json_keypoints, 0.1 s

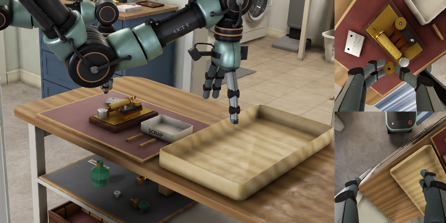R 564 -184 257, 0 1 -100, 0 100 1, 126, tips 0 -75 146, 12 74 147, -12 74 147. L 399 367 115, 0 1 -100, -21 -98 -1, 16, tips 0 17 145, 12 -17 146, -12 -16 146. Base. Camera 124 -1253 693, 26 89 -37, 96 -27 4
{"right": {"points": [564.0, -184.3, 376.7, 563.2, -256.6, 256.3, 563.9, -110.5, 257.2], "thumb": [0.0, -74.9, 145.6], "index": [11.5, 73.7, 146.7], "middle": [-11.5, 73.7, 146.7]}, "left": {"points": [399.6, 365.9, 235.2, 395.2, 349.0, 115.1, 402.9, 384.3, 115.3], "thumb": [0.0, 16.7, 145.0], "index": [11.5, -17.3, 146.3], "middle": [-11.5, -15.7, 146.3]}, "base": [0.0, 0.0, 0.000]}

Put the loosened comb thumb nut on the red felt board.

{"right": {"points": [563.9, -184.2, 376.9, 563.2, -256.6, 256.5, 563.9, -110.5, 257.3]}, "left": {"points": [385.4, 387.6, 234.0, 377.9, 379.4, 114.0, 391.1, 395.8, 113.9], "thumb": [0.0, 2.0, 139.0], "index": [11.5, -5.7, 142.3], "middle": [-11.5, -4.3, 142.4]}, "base": [-0.1, -0.1, 0.000]}
